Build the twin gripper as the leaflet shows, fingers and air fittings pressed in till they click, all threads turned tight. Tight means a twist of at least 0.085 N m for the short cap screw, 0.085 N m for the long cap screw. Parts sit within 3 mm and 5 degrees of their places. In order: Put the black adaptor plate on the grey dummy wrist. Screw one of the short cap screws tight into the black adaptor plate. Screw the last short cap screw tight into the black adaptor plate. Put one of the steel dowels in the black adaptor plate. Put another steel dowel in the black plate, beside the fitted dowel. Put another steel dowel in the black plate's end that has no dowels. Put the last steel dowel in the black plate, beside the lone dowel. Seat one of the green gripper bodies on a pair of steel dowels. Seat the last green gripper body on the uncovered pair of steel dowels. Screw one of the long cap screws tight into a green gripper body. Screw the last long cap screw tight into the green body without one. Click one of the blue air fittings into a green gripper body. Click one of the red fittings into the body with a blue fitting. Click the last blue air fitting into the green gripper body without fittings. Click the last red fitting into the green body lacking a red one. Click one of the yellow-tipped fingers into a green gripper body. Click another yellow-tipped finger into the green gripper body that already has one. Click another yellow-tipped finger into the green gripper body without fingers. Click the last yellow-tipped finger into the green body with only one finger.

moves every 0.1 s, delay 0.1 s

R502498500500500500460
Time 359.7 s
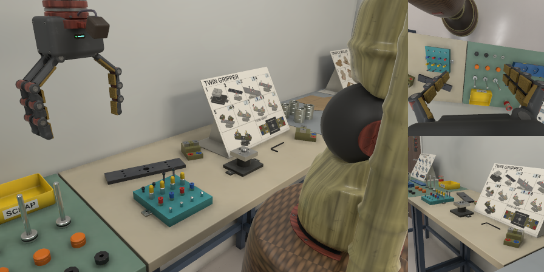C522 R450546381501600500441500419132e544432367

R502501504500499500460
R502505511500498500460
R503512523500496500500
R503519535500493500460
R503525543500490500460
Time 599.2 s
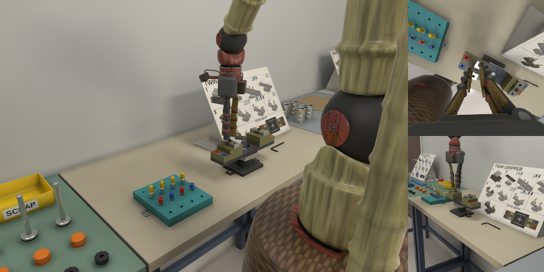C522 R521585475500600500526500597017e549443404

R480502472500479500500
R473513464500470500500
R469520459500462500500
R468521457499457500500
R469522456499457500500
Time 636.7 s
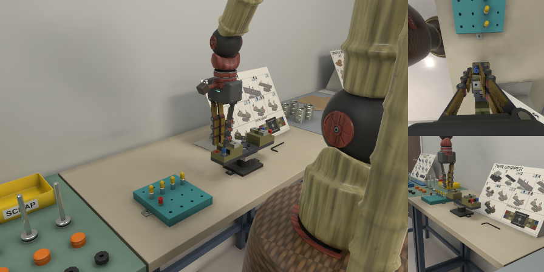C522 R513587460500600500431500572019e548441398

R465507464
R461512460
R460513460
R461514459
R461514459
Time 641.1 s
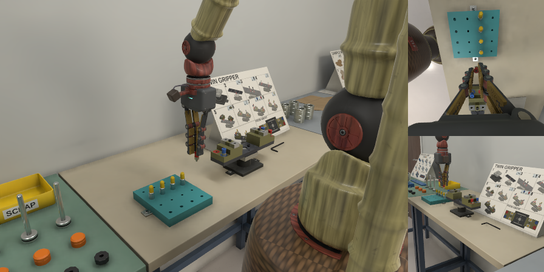C522 R502588457499600499431500572011e544443399

R528489535
R521496526
R512506514
R504512506
R501511500
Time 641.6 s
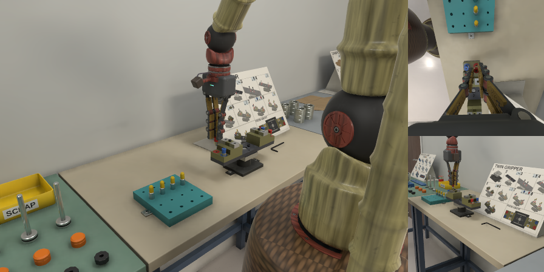C522 R513587472499600499431500572011e546445405

hold
R501499498
hold
hold
hold
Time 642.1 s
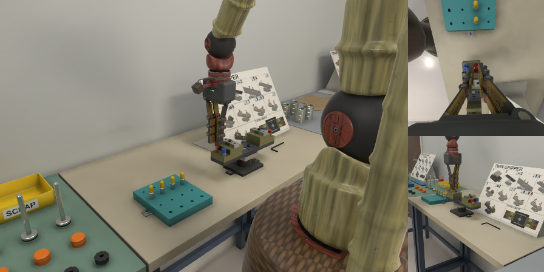C522 R513590472500600500431500572011e545445406

hold
hold
R500498498
R499498497
hold
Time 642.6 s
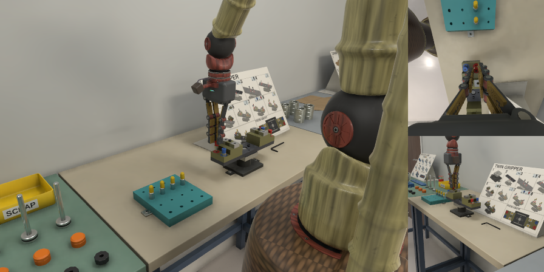C522 R513589471500600500431500572011e545445406

hold
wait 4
R501499499
R501500499
R501502499
R501503499
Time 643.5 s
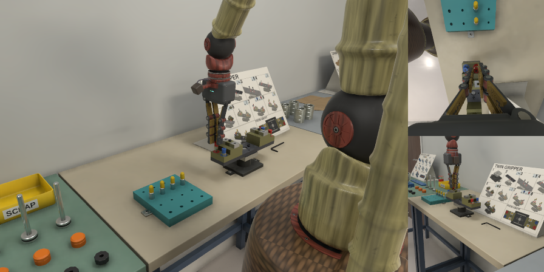C522 R513591471500600500431500572011e545445406

R501503499
R500502499
R500502499
R500503499
R501502499
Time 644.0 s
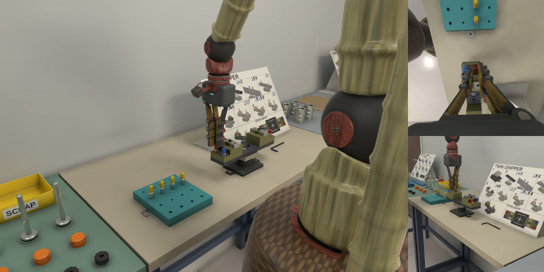C522 R513593471500600500431500572011e545446408

hold
hold
R500503499
R500506499
R500510499
R500512499
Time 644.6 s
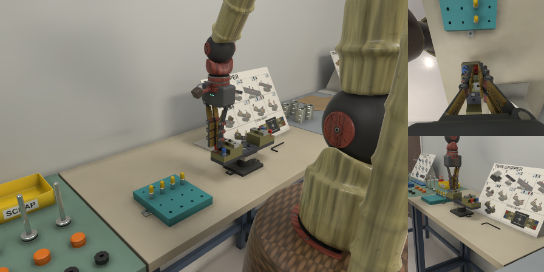C522 R513593471500600500431500572011e544447408

R500512499
hold
R501512498
hold
R501511498
R501508498
